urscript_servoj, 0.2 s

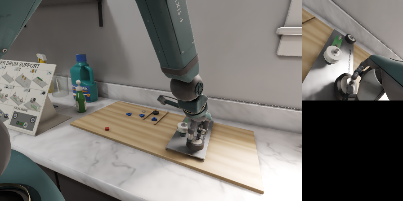R joints 12 23 126 -6 0, 550 -87 62, 0 0 -100, 98 -20 0, 9, tips 18 29 107, 18 63 108, 6 44 63. Torso joints 689. Base. Camera 83 -232 362, 76 55 -34, 59 -80 3
servoj([0.2067, 0.4084, 2.1916, -0.1046, -0.0005])
rq_move(230)
set_thumb([0.018, 0.029, 0.107])
set_index([0.018, 0.063, 0.108])
set_middle([0.006, 0.044, 0.063])
set_torso([0.689])
set_base([0.000, 0.000, 0.0000])

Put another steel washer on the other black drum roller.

servoj([0.2060, 0.4251, 2.1891, -0.1185, 0.0002])
rq_move(255)
set_thumb([0.018, 0.038, 0.103])
set_index([0.020, 0.053, 0.104])
set_middle([0.006, 0.044, 0.064])
set_base([0.000, 0.000, 0.0002])
